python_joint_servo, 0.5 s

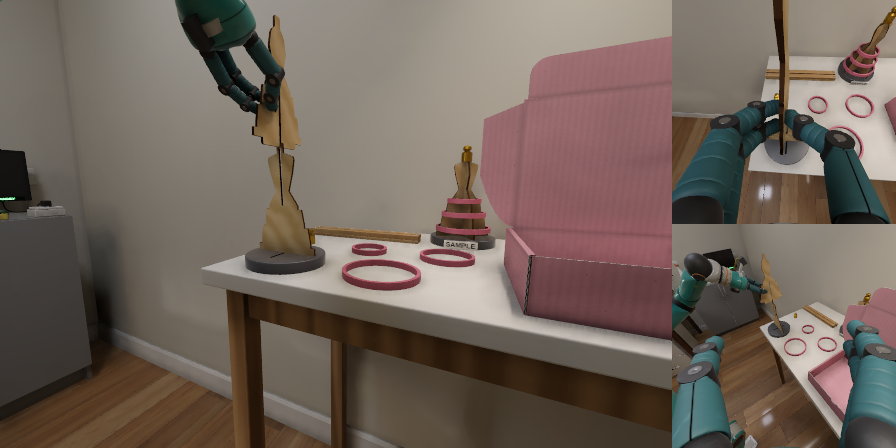R joints 2 91 90 144 -67 56 -57, 336 -187 371, 70 65 -29, 67 -74 -6, 126, tips 0 -75 146, 12 74 147, -12 74 147. L joints 92 69 -26 123 -122 89 -44, 594 176 255, 79 -19 -58, -28 -96 -7, 0, tips 0 7 146, 12 -9 146, -12 -8 146. Torso joints 352. Base. Head 8 8. Camera 183 13 133, 98 14 -14, 14 -99 0
right.servo_j([0.031, 1.582, 1.571, 2.510, -1.168, 0.974, -0.986])
right.gripper.move(0.126)
right.move_thumb(0.000, -0.075, 0.146)
right.move_index(0.012, 0.074, 0.147)
right.move_middle(-0.012, 0.074, 0.147)
left.servo_j([1.610, 1.205, -0.445, 2.146, -2.125, 1.553, -0.760])
left.gripper.move(0.000)
left.move_thumb(0.000, 0.007, 0.146)
left.move_index(0.012, -0.009, 0.146)
left.move_middle(-0.012, -0.008, 0.146)
torso.move(0.352)
base.move(0.000, 0.000, 0.000)
head.move(0.140, 0.140)

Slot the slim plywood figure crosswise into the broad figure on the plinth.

right.servo_j([0.031, 1.583, 1.571, 2.509, -1.169, 0.973, -0.986])
left.servo_j([1.570, 1.205, -0.456, 2.163, -2.157, 1.526, -0.749])
left.move_thumb(0.000, -0.013, 0.135)
left.move_index(0.012, 0.009, 0.138)
left.move_middle(-0.012, 0.010, 0.137)
head.move(0.138, 0.140)
